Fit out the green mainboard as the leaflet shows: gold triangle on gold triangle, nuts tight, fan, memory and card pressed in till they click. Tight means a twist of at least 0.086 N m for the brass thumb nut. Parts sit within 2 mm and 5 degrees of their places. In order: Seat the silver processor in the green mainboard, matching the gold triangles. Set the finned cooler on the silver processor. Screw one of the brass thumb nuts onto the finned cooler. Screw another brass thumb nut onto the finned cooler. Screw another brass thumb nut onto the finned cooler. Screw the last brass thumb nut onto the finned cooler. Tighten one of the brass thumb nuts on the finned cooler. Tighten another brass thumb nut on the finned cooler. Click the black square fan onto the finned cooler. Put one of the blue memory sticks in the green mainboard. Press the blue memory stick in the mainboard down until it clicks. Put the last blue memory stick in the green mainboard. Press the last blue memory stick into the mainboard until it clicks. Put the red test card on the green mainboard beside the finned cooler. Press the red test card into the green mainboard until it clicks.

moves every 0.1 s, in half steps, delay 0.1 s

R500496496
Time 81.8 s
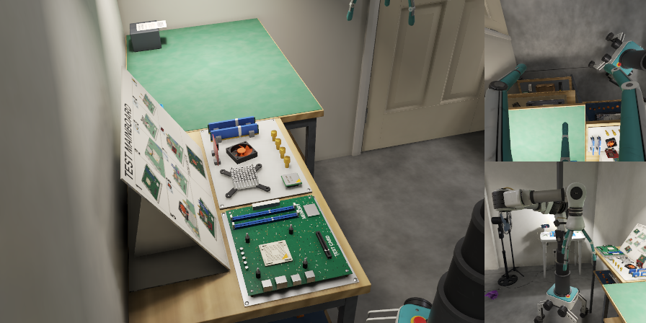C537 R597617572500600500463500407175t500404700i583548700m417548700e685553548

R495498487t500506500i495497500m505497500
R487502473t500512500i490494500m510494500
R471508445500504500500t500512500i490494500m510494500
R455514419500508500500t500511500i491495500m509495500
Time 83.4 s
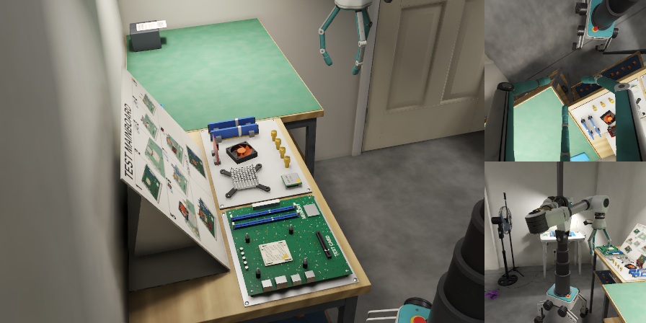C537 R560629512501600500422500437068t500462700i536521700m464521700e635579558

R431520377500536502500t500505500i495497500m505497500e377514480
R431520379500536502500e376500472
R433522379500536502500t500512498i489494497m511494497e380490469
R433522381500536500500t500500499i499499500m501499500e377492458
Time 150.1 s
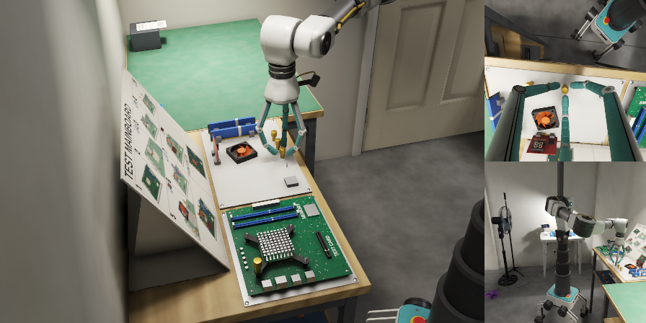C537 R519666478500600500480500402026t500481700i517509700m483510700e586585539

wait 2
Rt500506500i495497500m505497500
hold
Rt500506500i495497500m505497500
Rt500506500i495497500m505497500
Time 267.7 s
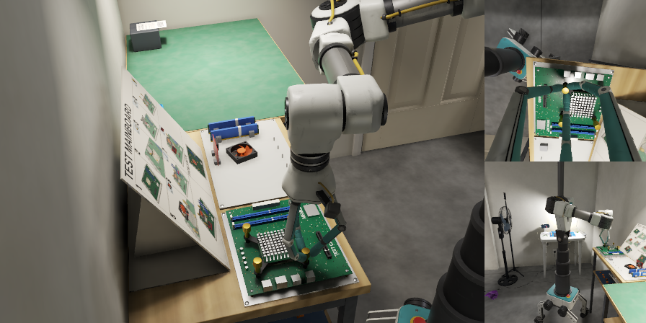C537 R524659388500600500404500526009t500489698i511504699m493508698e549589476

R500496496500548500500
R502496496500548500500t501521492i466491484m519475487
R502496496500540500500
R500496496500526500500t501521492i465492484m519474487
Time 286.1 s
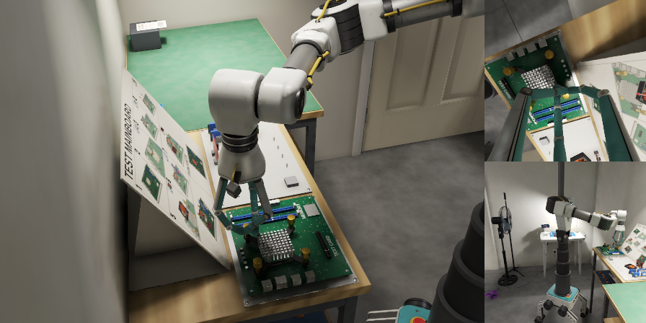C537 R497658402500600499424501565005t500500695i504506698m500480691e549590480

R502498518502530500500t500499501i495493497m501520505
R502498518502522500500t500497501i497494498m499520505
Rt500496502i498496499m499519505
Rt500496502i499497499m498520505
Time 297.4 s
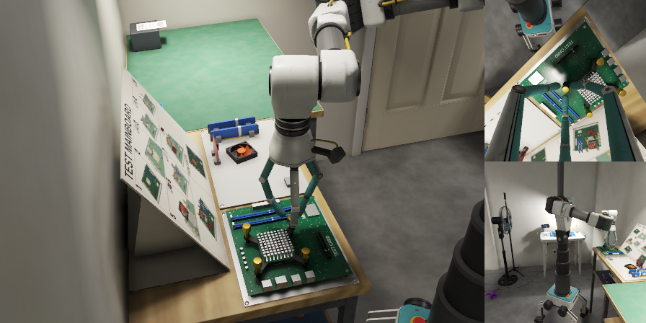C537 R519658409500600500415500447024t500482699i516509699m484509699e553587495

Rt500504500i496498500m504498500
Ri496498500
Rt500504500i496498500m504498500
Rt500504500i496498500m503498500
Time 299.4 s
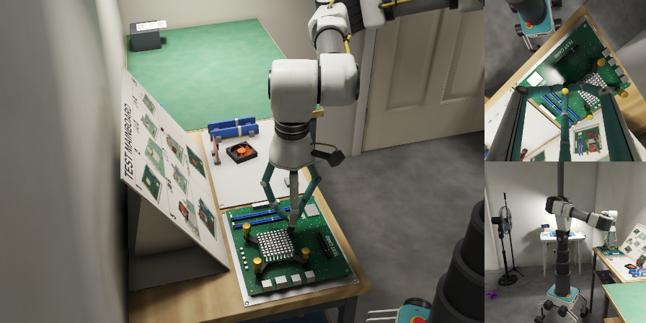C537 R519659409500600500415500448010t500488698i509506699m490505698e553588495

R500496498500568500500
R500496498500576500500
R502496496500558500500
R502496496500540500500i470486485m524483487
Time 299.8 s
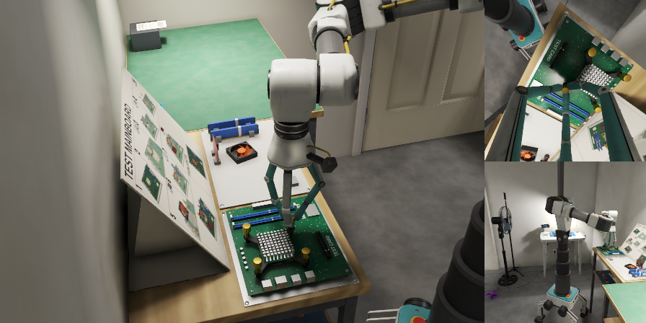C537 R519659410500600500402500481010t500489698i512503699m493507698e553589495

R503496494502532500500
R503496494500530500500i468489485m522481488
R503496494500530500500m521480488
R503496494500530500500i467491485m520479488
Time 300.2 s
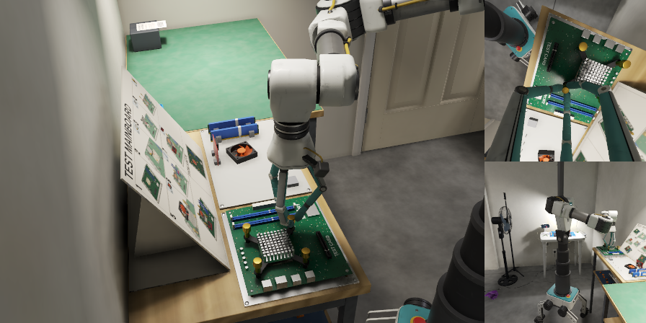C537 R519659410500600500400500499010t500489698i513502699m495508698e554591494

R503496494500530500500
R501496494500530500500i465493485m518477488
R501496494500530500500
R501496494500530500500i465494484m517475487
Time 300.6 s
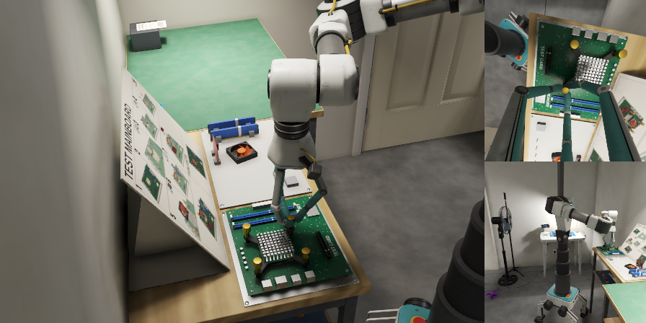C537 R519659409500600499401500515009t500489698i512501698m494509698e554592494

R502496498500530500500i466496485m518473486
R502496498500530500500
R502496498500530500500t501521492i466498486m518471486
R502496498502530500500t501521492i466499486m517469486
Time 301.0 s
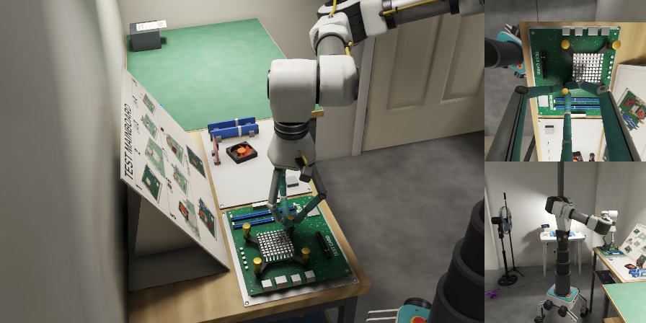C537 R519659409501600499405501531009t500489698i511500698m495510698e554593494

R502496498502530500500t501521492i465500486m516468486
R502496498500530502500t501521492i465501486m515467486
R502496500500532502500t501521492i465502486m515466485e502502504
R502496500500532500500
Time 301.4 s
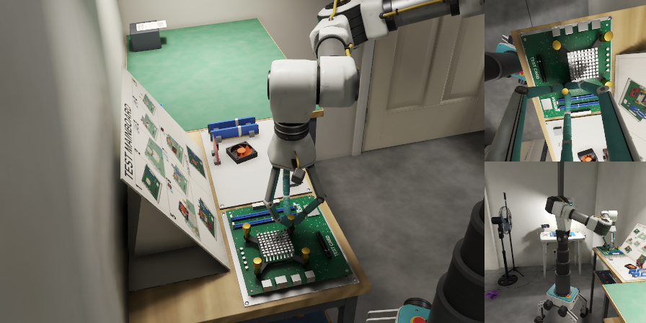C537 R519659409500600500412500547009t500489698i510500698m494510698e555595493

R502496500500530500500t501521492i464504486m515465485
R502496500500522500500
Rt501521492i464505486
Rt501521492
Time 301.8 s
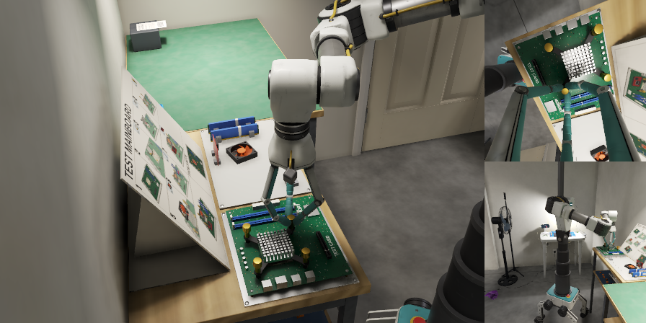C537 R519659409500600499420500560009t500489698i510500698m494509698e555595494

Rt501521492
Rt501521492
Rt501521492
Rt501511497i482498494m511485494
Rt500499500i500500501m500500501
Ri501501500m499500500
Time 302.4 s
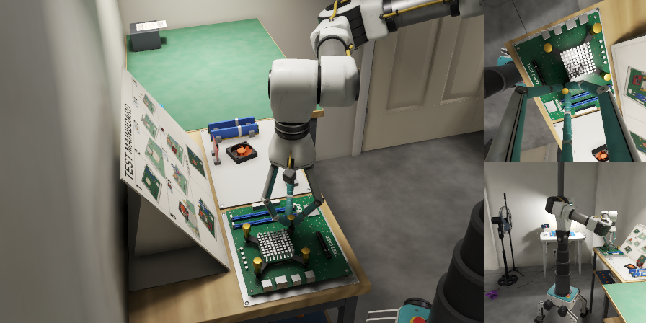C537 R519659409500600499420500561010t500488698i511500698m495510698e555595494

Rt500499500m498500500
Rt500499499i500502499m497500499
Rt500498500i501503500m497500500
Rt500498500i500503500
Rt500499500i500502499
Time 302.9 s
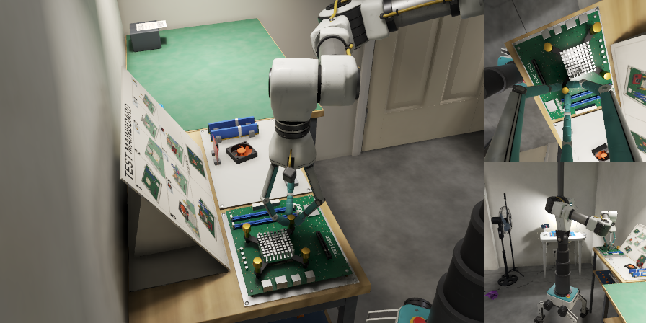C537 R519659410500600500421500561017t500484698i514503699m491511698e555595494

Rt500501500
Ri500499500
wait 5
R502500496
hold
hold
R500482496
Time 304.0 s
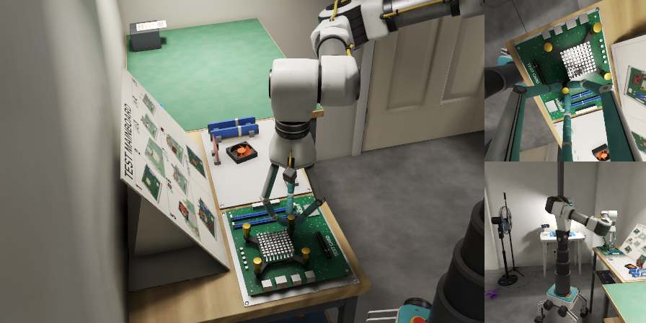C537 R519659409500600500421500561016t500486698i515502698m491511698e555595494

R496466496500498500500
R473460491500490500500
R445470485502476500500t500498500i501504500m496500500
R412484478502446500500t500497501i501505501m495499501
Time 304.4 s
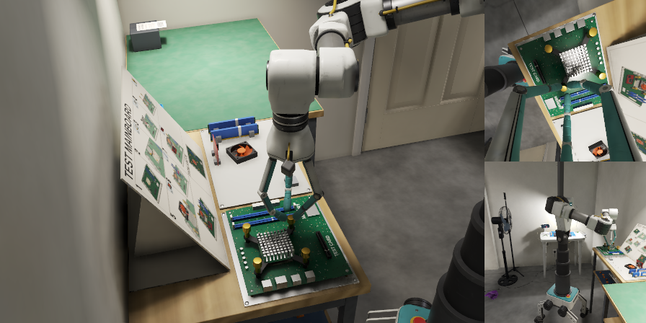C537 R516654409500600500418500557017t500485698i515503698m490511699e553592492

R394496470500424500500i501505501m495499501
R404512475500432500500t500498501m497499501
R428524479i501502500
R459528488500484502500
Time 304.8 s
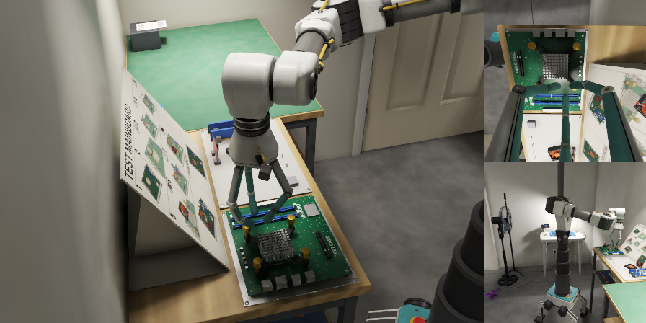C537 R500655405501600500403501524023t500482699i516508699m485510700e549587482

R482524494
R496516498
Rt500502500i498499500m502498500
Rt500505500i496498500m504497500
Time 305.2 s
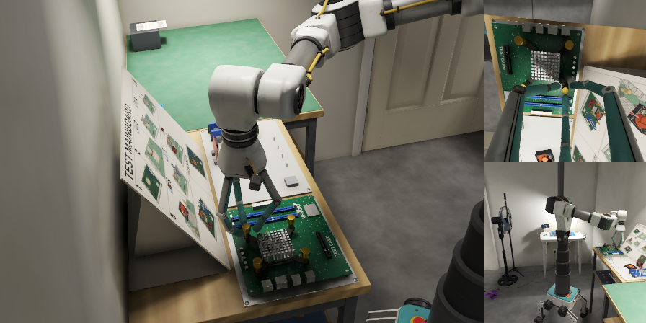C537 R497659404500600500403500522023t500482699i516509699m485509700e549589480

Rm504497500
Rt500505500i496498500m504497500
Ri496498500m501499500
Rt500506498i492496497m509494496
Rt500511495i486492494m516490493
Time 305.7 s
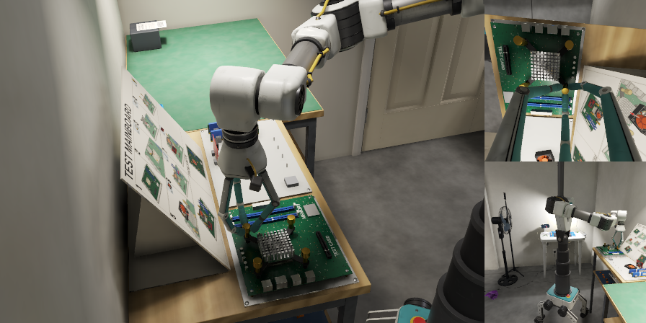C537 R497659404500600500403500522013t500488700i511506699m488507700e549589480

Rt500516493i480489490m523487489
Ri481489491
Ri481490492
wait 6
R502496500500508500500i481491492m521486490
R502496500500518500500
R500496500500524500500
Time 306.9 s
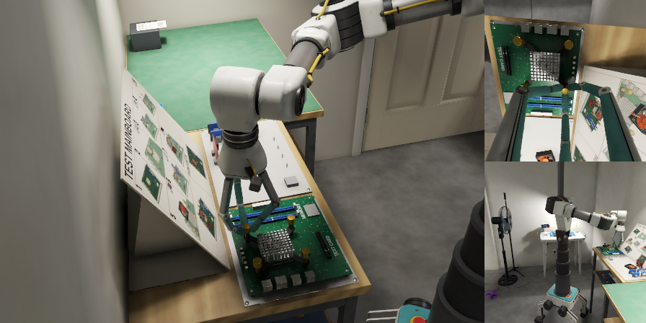C537 R497659404500600500403500526010t500489698i510505698m489506699e549589480

R500496498500526500500e500498498
R502496498500526500500
R502496498500528500500
R502496498500528500500i479493491m520486490
